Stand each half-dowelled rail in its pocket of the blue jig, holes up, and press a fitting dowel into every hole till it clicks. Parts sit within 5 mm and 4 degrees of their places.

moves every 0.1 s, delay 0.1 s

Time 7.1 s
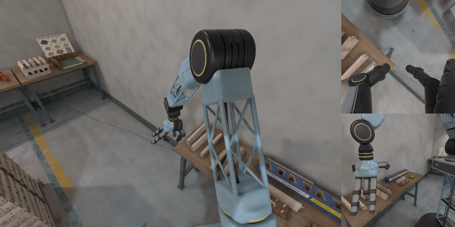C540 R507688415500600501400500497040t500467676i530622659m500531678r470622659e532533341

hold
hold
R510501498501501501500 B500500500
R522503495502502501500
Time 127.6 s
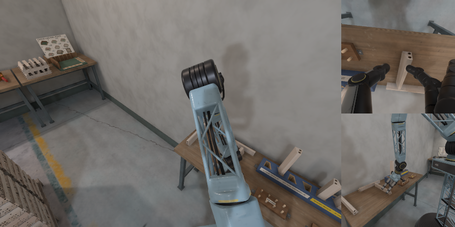C540 R596732387528592529427501569041t500467676i530625657m500531678r470624658e527565369

R496512507
R502509506501500501500
R503506504
hold
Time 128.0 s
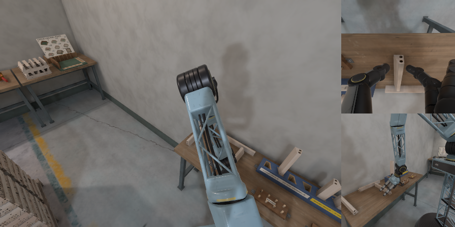C540 R593736389527591531430496572041t500467676i530625657m500531678r470624658e526569371

hold
R500500500
hold
hold
R502506503
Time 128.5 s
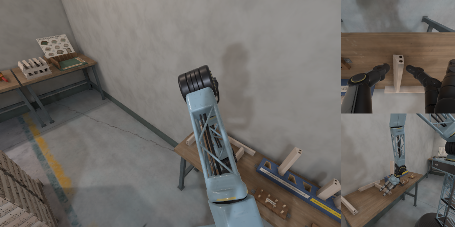C540 R594737390526591531430496571041t500467676i530625657m500531678r470624658e527569372

R504513506
R506520508
R506522508t500501500m500499500
R506519506t500504500m500496500
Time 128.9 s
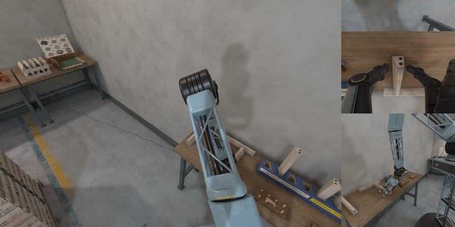C540 R596743393526591531430496571041t500467676i530625657m500531678r470624658e528574375

R505515505t500505500m500495500
R504510503m500495500
R502506502t500505500m500495500
R501503501t500504500m500495500
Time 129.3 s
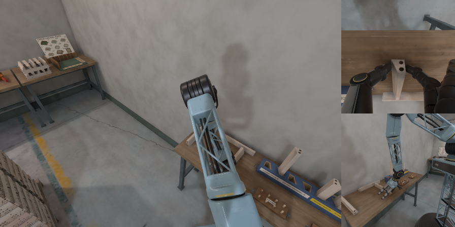C540 R597749395526591531430496571032t500471676i530625657m500526678r470624658e530581379

Rt500504500m500501500
Rt500504500m500502500
Rt500502499m500495498r500500499
Rt500505498i500496503m500488497r500497503
Rt500507497i500492506m500483495r500493506
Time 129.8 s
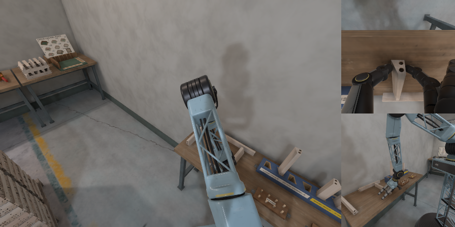C540 R598749395526591531430496571028t500475676i530625657m500526678r470624658e530582379

Ri500493506m500486496r500491507
R500499500t500509498i500492506m500487496r500491507
R500497500i500492506r500492506
R500495500499500500500i500492506r500492505
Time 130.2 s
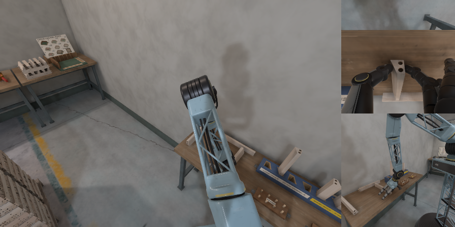C540 R598749395526591531430496571025t500475675i530617663m500523678r470614666e530582379

R500494500499500501500t500508497i500492505r500495503
R501489501i500492505r500496502
R501483501499500502500t500508497i500492505m500486496r500494503
R501477502498500502500i500492504r500494503
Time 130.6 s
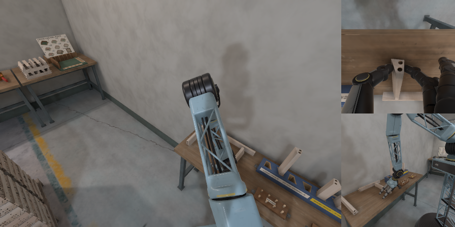C540 R598746395526592530430496571024t500476675i530607670m500523678r470607670e532578377

R502474502497501503500i500494503r500493504
R503469503497501503500r500494503
R504464504497501504500i500496502r500495502
R505463505497500504500
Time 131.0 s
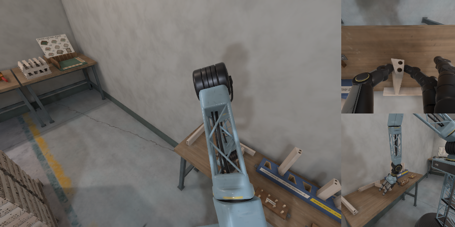C540 R598736396523593527431496572023t500476675i530599674m500522678r470600674e540564371

R506465505496500504500i500496502r500497501
R506468506496500503500
R506471507497501503500
R506474506497501503500
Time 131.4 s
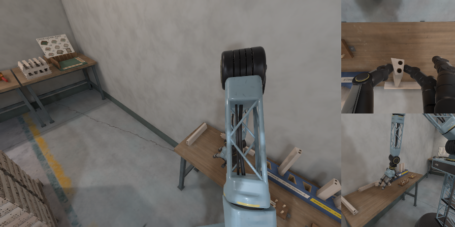C540 R600721398519596522431497572022t500476675i530595676m500522678r470595676e561544355

R506475506497501503500
R507474507498500503500
R508472508497500504500e540485469
R510470509497500504500e534487470
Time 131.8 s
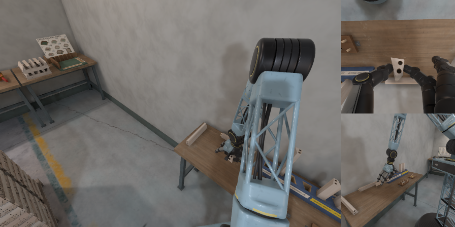C540 R603711400516597519432497573022t500476675i530595676m500521678r470595676e573538346

R511468512496501505500t500509498e528489473
R514465515495501505500e527491476
R517463519494500506500e529495479
R522464522494500507500e529501485
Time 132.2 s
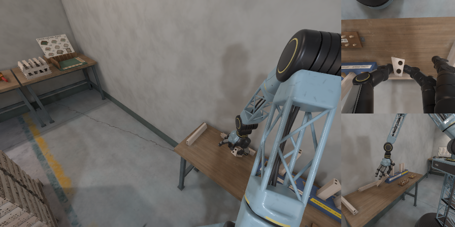C540 R607698404511599513432498573021t500477675i530595676m500521678r470595676e585533335

R524469524493501507500e527507493
R523477524494501506500
R519486520495500505500t500509497m500486495
R514492514496500503500
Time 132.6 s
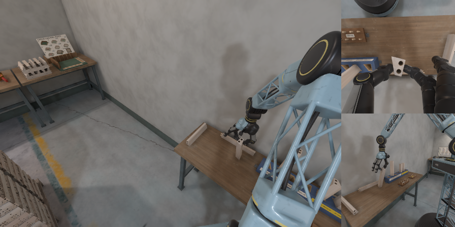C540 R617685414502600503433499574020t500478675i530595676m500521678r470595676e597536332

R508494508498500502500
R503493504
R501492500
R500492500
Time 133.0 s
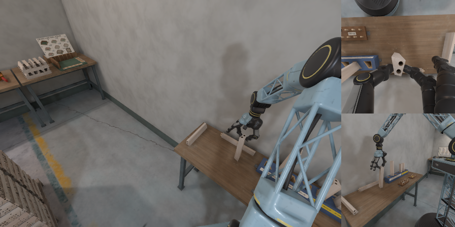C540 R620683417499600500433499574019t500478675i530595676m500520678r470595676e599537333

R500494500
R500495500
hold
hold
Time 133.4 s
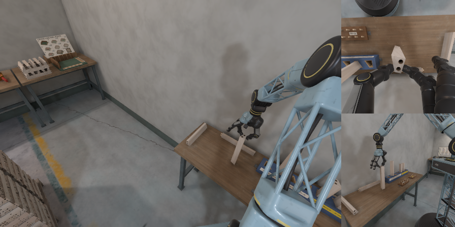C540 R620680417499600501433499574017t500478675i530595676m500519677r470595676e598536332

hold
R500497500
R500495500
R500491500
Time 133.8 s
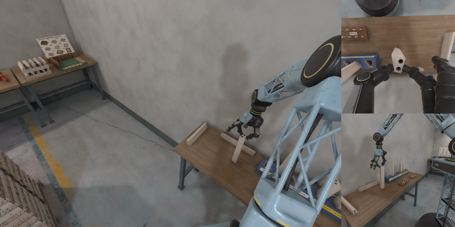C540 R620679417499600501433499574017t500478675i530595676m500519677r470595676e598536331

R500488499
R501485497
R502485495
R505486491
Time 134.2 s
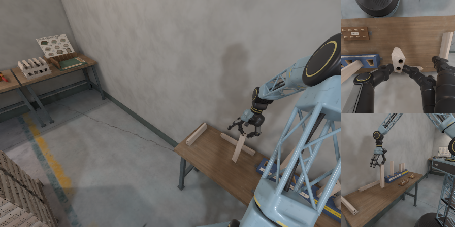C540 R620675416499600501433499574017t500478675i530595676m500519677r470595676e597533329

R507486486499499500500
R511486478
R513485473500498500500
R517484469
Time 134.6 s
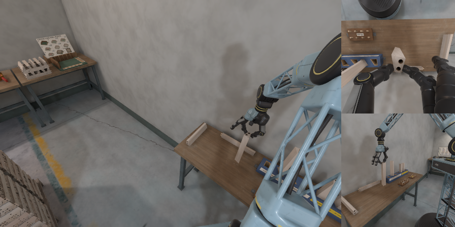C540 R624669409500600500432500573017t500479675i530595676m500519677r470595676e596529321

R518484467500498500500
R520485466499498501500
R522486465
R523488465499499500500
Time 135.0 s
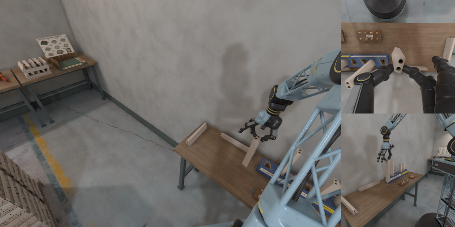C540 R632663396499600501430499571017t500479675i530595676m500519677r470595676e596524311

R524489466500498500500
R525490467
R527492467499499500500
R528494469499499500500
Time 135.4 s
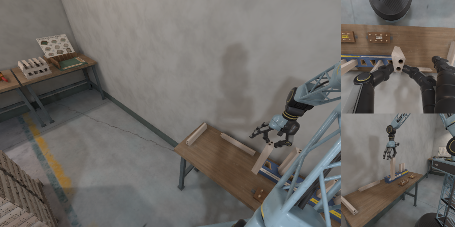C540 R640660384499600501428499570017t500479675i530595676m500519677r470595676e596521304

R529495470
R531496470500499500500
R532497471500498500500
R533497474
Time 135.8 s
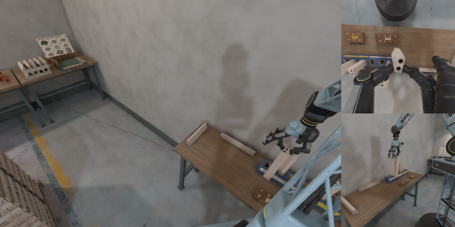C540 R654658370499600501427499568017t500479675i530595676m500519677r470595676e598520296

R534498477499499500500
R535498481499498500500e516506491
R535498485500497499500
R534498491500497499500
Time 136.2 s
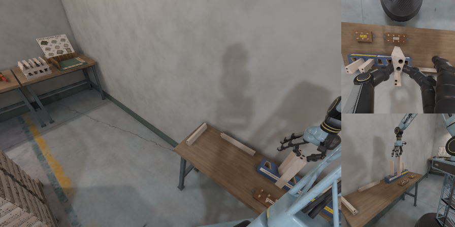C540 R666657362499600500425499566017t500479675i530595676m500519677r470595676e603521293

R532498496500497500500
R530499504500496500500
R529499509500496499500t500509497m500489497
R526499516500495499500
